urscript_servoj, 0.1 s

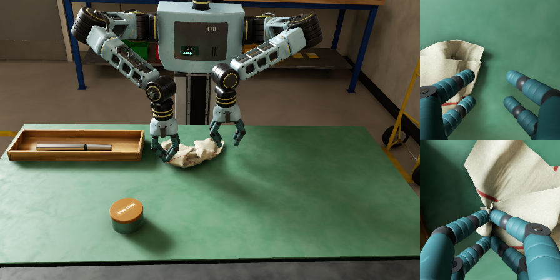R joints 110 28 -124 94 106 -61 -31, 505 -111 17, 7 5 -100, 0 100 5, 0, tips 18 -7 131, 19 7 132, -19 5 131, -19 -4 131. L joints 110 23 -117 98 -75 75 158, 461 85 46, 1 10 -100, 1 100 10, 35, tips 18 26 131, 19 -25 131, -19 -26 131, -19 25 131. Torso joints 655. Base. Camera 1448 -42 706, -83 6 -56, 4 100 4
servoj([1.9274, 0.4806, -2.1708, 1.6448, 1.8429, -1.0636, -0.5493]) # right
rq_move(255) # right
set_thumb([0.018, -0.007, 0.131]) # right
set_index([0.019, 0.007, 0.132]) # right
set_middle([-0.019, 0.005, 0.131]) # right
set_ring([-0.019, -0.004, 0.131]) # right
servoj([1.9264, 0.3987, -2.0386, 1.7043, -1.3172, 1.3085, 2.7532]) # left
rq_move(174) # left
set_thumb([0.018, 0.026, 0.131]) # left
set_index([0.019, -0.025, 0.131]) # left
set_middle([-0.019, -0.026, 0.131]) # left
set_ring([-0.019, 0.025, 0.131]) # left
set_torso([0.655])
set_base([0.000, 0.000, 0.0000])

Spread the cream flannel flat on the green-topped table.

servoj([1.9261, 0.4798, -2.1725, 1.6449, 1.8404, -1.0613, -0.5473]) # right
set_thumb([0.018, 0.025, 0.108]) # right
set_index([0.019, -0.037, 0.092]) # right
set_middle([-0.019, -0.036, 0.093]) # right
set_ring([-0.019, 0.038, 0.091]) # right
servoj([1.9482, 0.3541, -2.0006, 1.6672, -1.2740, 1.3511, 2.7588]) # left
rq_move(173) # left
set_thumb([0.018, 0.026, 0.132]) # left
set_index([0.019, -0.026, 0.131]) # left
set_ring([-0.019, 0.026, 0.131]) # left
set_base([0.000, 0.000, -0.0001])
